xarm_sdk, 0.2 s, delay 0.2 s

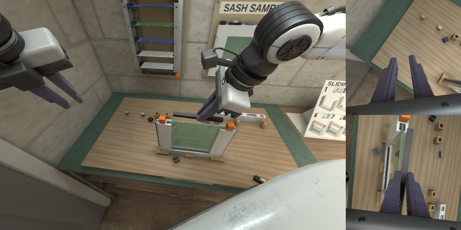R 368 -216 282, 34 14 -93, 83 -50 23, 11. L 480 131 362, 43 0 -90, 22 -97 11, 23. Base. Head -21 46. Camera 145 -29 568, 65 -25 -72, -36 -93 0
right.set_servo_cartesian([368.0, -216.3, 281.6, 166.3, -16.9, 63.0])
right.set_gripper_position(73)
left.set_servo_cartesian([480.0, 131.1, 362.3, 173.3, -24.8, 15.5])
left.set_gripper_position(151)
base.move(0.0, 0.0, 0.0)
head.move(-21.2, 45.8)

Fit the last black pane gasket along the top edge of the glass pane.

right.set_servo_cartesian([364.2, -211.0, 270.1, 166.3, -16.8, 66.0])
right.set_gripper_position(0)
left.set_servo_cartesian([480.0, 131.0, 362.4, 173.3, -24.9, 15.5])
base.move(0.0, -0.1, 0.0)
head.move(-21.1, 45.8)
